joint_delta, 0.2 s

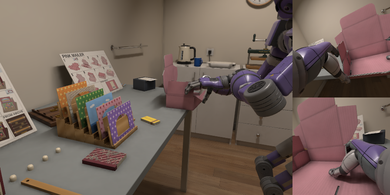R joints 45 18 -8 88 72 -38 -3, 612 -110 819, 28 77 -57, 93 -7 36, 73, tips 31 4 124, 20 93 125, 4 91 125, -13 87 122. L joints 75 43 -80 134 -19 -92 100, 491 87 880, 56 -12 -82, -81 -27 -52, 88, tips 15 7 124, 20 -95 127, 4 -97 125, -13 -98 122. Torso joints 379. Base. Camera 400 1109 1146, 31 -91 -27, -95 -32 0

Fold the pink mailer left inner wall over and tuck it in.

R500497497487509508471501t484499500i500499500m500500500r500500500 L511477494475490482504499t500500500i500498498m500503500r500504500 B500500500
